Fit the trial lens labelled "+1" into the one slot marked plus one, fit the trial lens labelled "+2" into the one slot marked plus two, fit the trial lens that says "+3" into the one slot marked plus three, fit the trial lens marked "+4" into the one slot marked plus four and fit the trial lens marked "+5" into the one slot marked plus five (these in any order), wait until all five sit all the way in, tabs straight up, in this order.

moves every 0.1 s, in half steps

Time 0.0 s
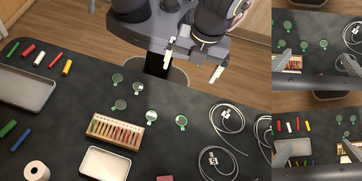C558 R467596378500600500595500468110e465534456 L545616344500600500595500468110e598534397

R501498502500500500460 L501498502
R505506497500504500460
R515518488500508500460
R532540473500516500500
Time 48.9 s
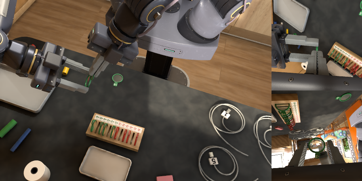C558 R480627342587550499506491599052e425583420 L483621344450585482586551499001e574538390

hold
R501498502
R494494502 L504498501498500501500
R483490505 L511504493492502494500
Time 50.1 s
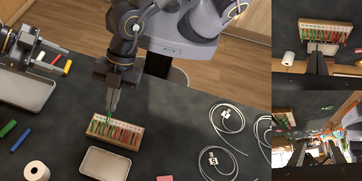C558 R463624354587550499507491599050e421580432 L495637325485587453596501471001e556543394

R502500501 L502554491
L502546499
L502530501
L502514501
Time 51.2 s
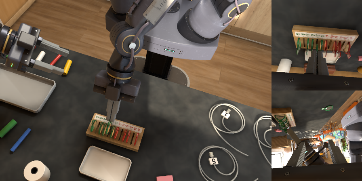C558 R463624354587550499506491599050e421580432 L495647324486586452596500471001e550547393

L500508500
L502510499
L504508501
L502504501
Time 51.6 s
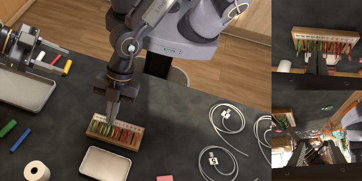C558 R463624354587550499506491599050e421580432 L495649324486586452596500471001e549548392

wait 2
L502498501
hold
L502502501
L502506501
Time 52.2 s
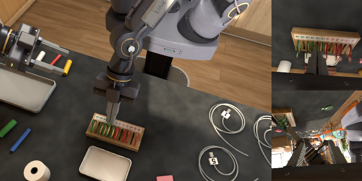C558 R463624354587550499506491599050e421580432 L495650324486586452596500471001e548548392

L502510501
L502514501
L502512501
L502508501500500500514
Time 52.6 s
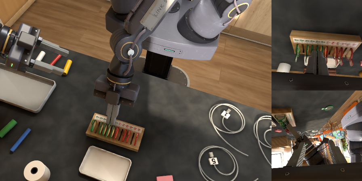C558 R463624354587550499506491599050e421580432 L495652324486586452596500471001e547549392

L502502501500500500511
hold
R502498501 L502500501
hold
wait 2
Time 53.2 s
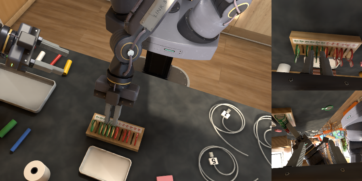C558 R463624354587550499506491599050e421580432 L495653324486586452596500471012e547549392

hold
L502498506
L503498510
L497496513
L495494512
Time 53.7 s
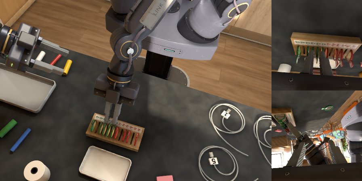C558 R463624354587550499506491599050e421580432 L495652325486586452596500471012e546549393

L493494506
L496496499
L498498492
R505500503502502501500 L499498490
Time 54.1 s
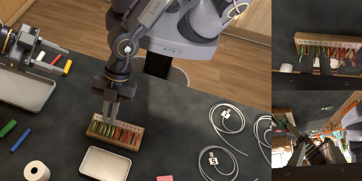C558 R463624354587550499506491599050e421580432 L493652325486586452596500471012e546549393

R516504506513508509500 L500498492
R528512511528518520500 L501496496
R546520519544532534500 L503484503
R557526527555546544500 L504468509
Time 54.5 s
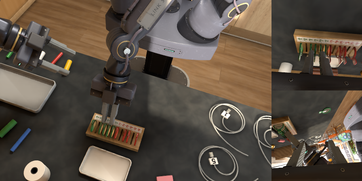C558 R468627356580561499521475595050e425572433 L493651324486587452596500471012e547549392

R564530531559558551500 L510438514501500502500
R564532533555564554500 L521418515
R566532532552572555500 L543416514
R562528531543576553500 L570432513
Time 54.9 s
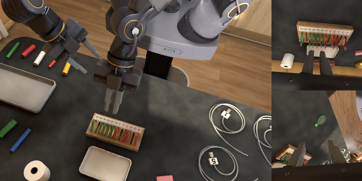C558 R481634363551586499569459560050e441552434 L497637327485587452596501471012e556542396

R561528529534578551500 L601450513
R557524528527576549500e570460484 L618468517
R555528527520574546500 L620478518
R550536526514570544500 L610482517
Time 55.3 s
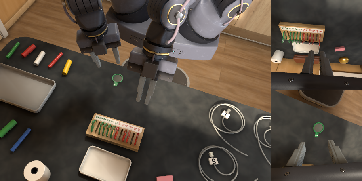C558 R493640368517598500598483506050e457543431 L519629330485586452596501471012e576534401

R539550521507554533500 L582488512
R526562514502536522500 L550492508
R510558508501518510500 L520496505
R503542503
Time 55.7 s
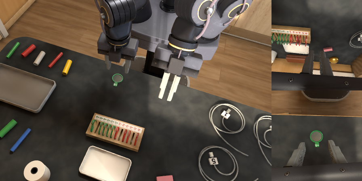C558 R498651371500600500598500479050e466542422 L531627332485586452596501471012e587532404

R501522502
hold
hold
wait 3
R499498502
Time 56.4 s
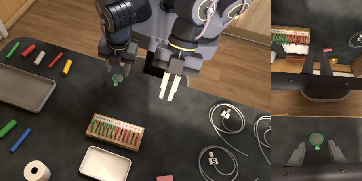C558 R498654371500600500598500478050e466543420 L531627332485587452596500471012e587532404

hold
hold
hold
R501506502
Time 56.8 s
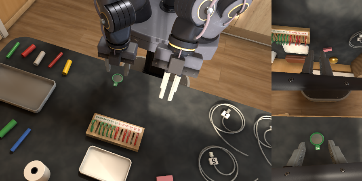C558 R498654371500600500598500478050e466543420 L531627332485587452596500471012e587532404

R501516502498502501500
R502530501
R502540499
R500538500
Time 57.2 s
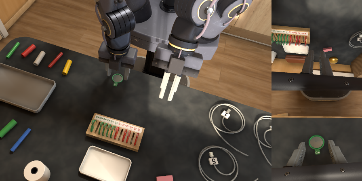C558 R498661371500600500597500477050e467545416 L531627332485587452596500471012e587532404

R501530502
R501516502 L499498502
hold
hold
hold
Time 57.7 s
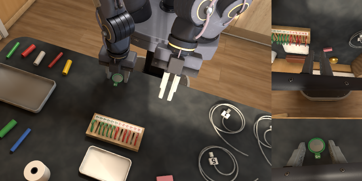C558 R498664371500600500597500478050e467547414 L531627332485587452596500471012e586532404

R501502502500500500480
hold
hold
hold
hold
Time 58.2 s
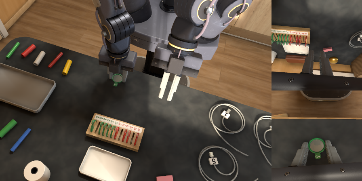C558 R498664371500600500597500478037e467547414 L531627332485587452596500471012e586532404

hold
R500500500500500500492
R500488500
R500470500
R500436500499498498500 L501498502
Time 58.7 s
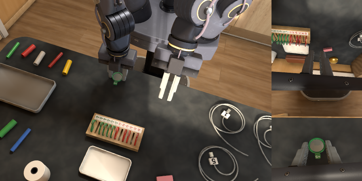C558 R498660371500600500597500478037e467546415 L531627332485587452596500471012e586532404

R498412499499492496500 L495496503501498502500
R493404487498476486500 L473492509504496509500
R486414477497458474500 L447484518511494518500
R478440464492440463500 L416476526520492528500
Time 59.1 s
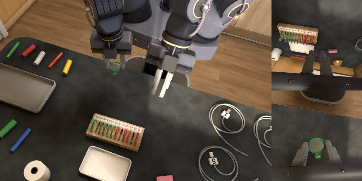C558 R496642367513599499599487499037e461542427 L523625334479588456596510475012e586532404

R474460457486428454500e422538510 L389468533528488536500
R473472451477422450500e413556498 L371462538535486540500
R470474448467420447500 L366460539537484540500
R469472446457420445500 L380462538534486537500
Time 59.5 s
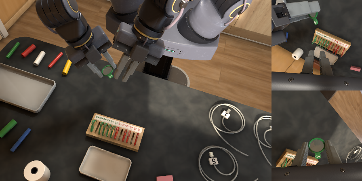C558 R490636357547588499575460553037e445552428 L497618341459588474591540491012e581534398

R468470448451424447500 L407470531528490528500
R468470448445430446500 L445482519519494518500
R470470450441438447500 L475496509508498508500
R474474455442448453500 L489506505
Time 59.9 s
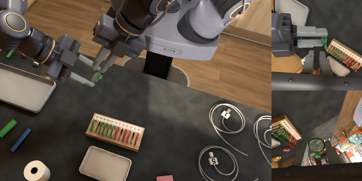C558 R483629347577564499525471592037e429572424 L487615344451585482587550499012e577536395

R478478464449460462500 L491514504
R486486477464476474500 L493516504
R493492489480488487500 L495514503
hold
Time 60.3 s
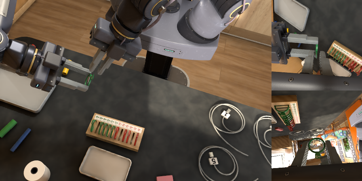C558 R480627342587550499507490599037e424586420 L485618345451585482587550499012e575537394

R504496499498498499500
L502500501
hold
R502500501
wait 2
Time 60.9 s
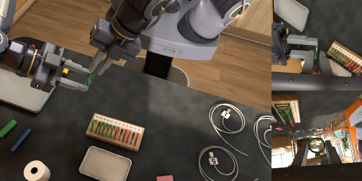C558 R480627342587550499506490599037e424586420 L485619345451585482587550499012e575537394

hold
L504498501
R504498501
L504498501
hold
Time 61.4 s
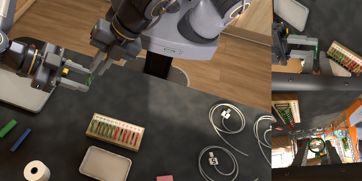C558 R480627342587550499506490599037e424586420 L485618345451585482587550499012e575537394

hold
L502500501
L500502500501500502500
L496508499
L494510500
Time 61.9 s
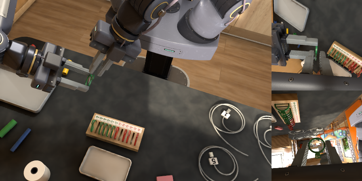C558 R480627342587550499506490599037e424586420 L484620344450585482586550499012e574537393

L494510502499500502500
L498506501
L501502502
hold
L502498501500500500488
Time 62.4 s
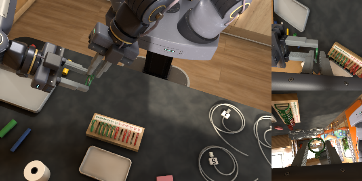C558 R480627342587550499506490599037e424586420 L483621344450585482586551499012e573538392

hold
hold
hold
hold
hold
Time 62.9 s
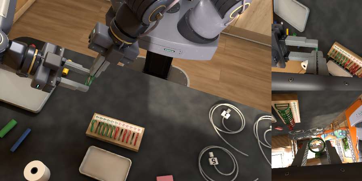C558 R480627342587550499506490599037e424586420 L483621344450585482586551499001e573538392

hold
hold
R502498501500500500514
R502498501500500500513
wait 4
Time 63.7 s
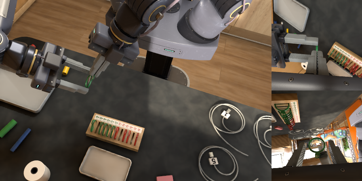C558 R480627342587550499506490599050e424586420 L483621344450585482586551499001e573538392

R501498502
R494494502
R483490505 L505506495492504494500
R470484512 L508516483481508482500
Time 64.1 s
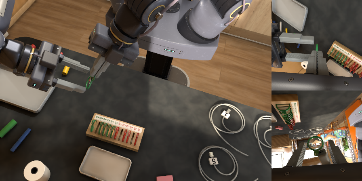C558 R478626342587550500506490599050e424586420 L484622343452585480588548496001e573538393

R454486529 L514528467466512465500
R440490549 L518540452454518450500
R440496557 L518544444453520446500
R451498550e483500546 L514544443460516450500
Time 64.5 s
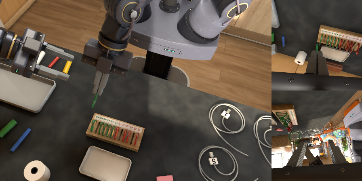C558 R466624351587550499507490599050e421584428 L487630334477588459596514475001e558540398

R472498534 L510544452475510467500
L503552464487504483500
L501554479
R502498501 L500556492
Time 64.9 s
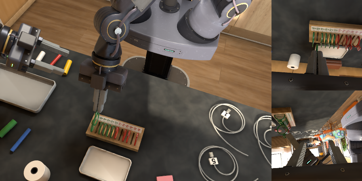C558 R464624354587550499506490599050e420584432 L487641327486587452596500472001e547547397

L501546498
L502530501
L502514501
hold
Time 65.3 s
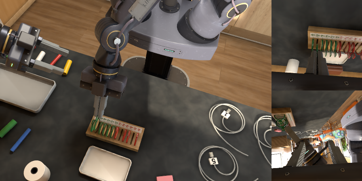C558 R463624355587550499506490599050e419584432 L487647327486587452596500472001e543550396

L502500501
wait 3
L502500501
L502504499
L502508499
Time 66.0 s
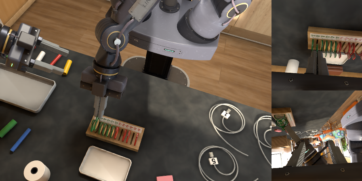C558 R463624355587550499506490599050e419584432 L487647327486587452596500472001e543550396

L502508501
L502506501
hold
hold
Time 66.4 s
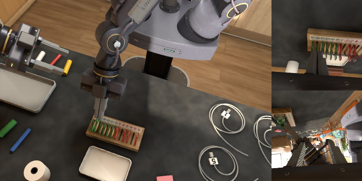C558 R463624354587550499506490599050e419584432 L487649326486587452596500472001e542551396

hold
L502502501
L502506501
L502512501
L502516501
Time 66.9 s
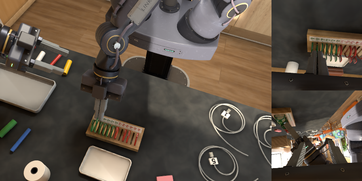C558 R463624354587550499506490599050e419584432 L487650326486587452596500472001e542551396

L502514501
L502508501500500500514
L502500501500500500511
hold
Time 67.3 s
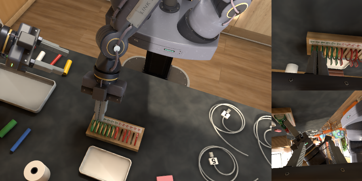C558 R463624355587550499506490599050e419584432 L487652327486587452596500472003e541552396

L502500501
hold
hold
L503498505
L503498510
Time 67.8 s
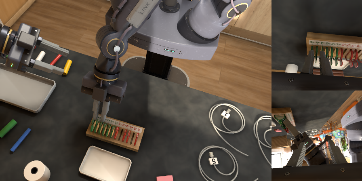C558 R463624354587550499506490599050e419584432 L487653327486587452596500472012e540552396

L497496513
L493494512
L493494506
L496496499
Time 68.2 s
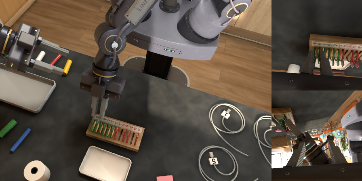C558 R463624355587550499506490599050e419584432 L485652329486587452596500472012e540552397

L496498493
L497498490
L500498492
L501496496
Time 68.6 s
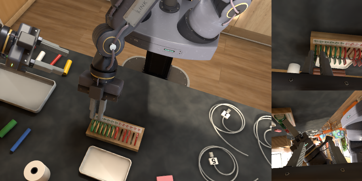C558 R463624354587550499506490599050e419584432 L485652327486587452596500472012e540553396

L503486503
L505468511
L506440517
L509420525e543462516
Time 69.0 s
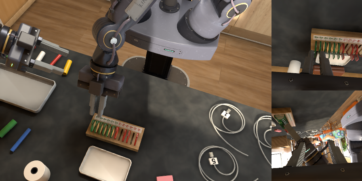C558 R463624354587550499506490599050e419584432 L485646328486587452596500472012e543549398

L516420545
L523436564
L524454574
L522470569
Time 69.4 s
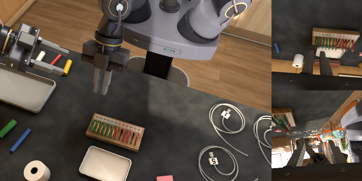C558 R463624355587550499506490599050e419584432 L488632340485587452596501472012e552541406

L516486545
L509494520
hold
L502498501
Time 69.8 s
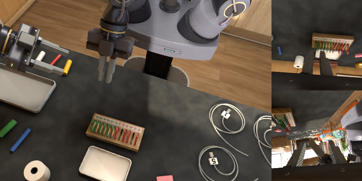C558 R463624354587550499506490599050e419584432 L490631346486587452596500472012e555538410

hold
hold
hold
hold
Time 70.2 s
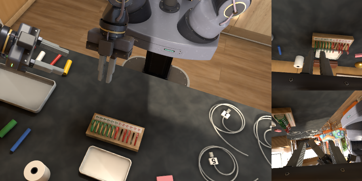C558 R463624354587550499506490599050e419584432 L490630346486587452596500472012e555538410

hold
hold
hold
hold
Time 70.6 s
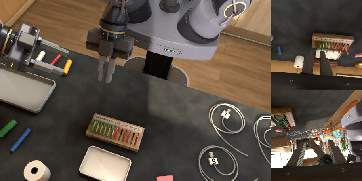C558 R463624354587550499506490599050e419584432 L490630346486587452596500472012e555538410

hold
hold
hold
hold
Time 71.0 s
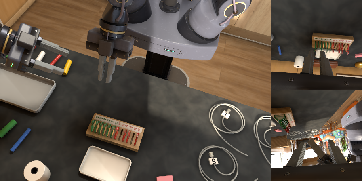C558 R463624354587550499506490599050e419584432 L490630346486587452596500472012e555538410

hold
hold
hold
hold
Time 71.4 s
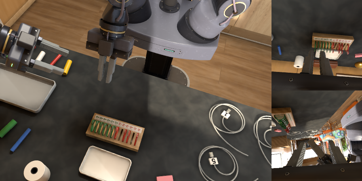C558 R463624354587550499506490599050e419584432 L490630346486587452596500472012e555538410

done
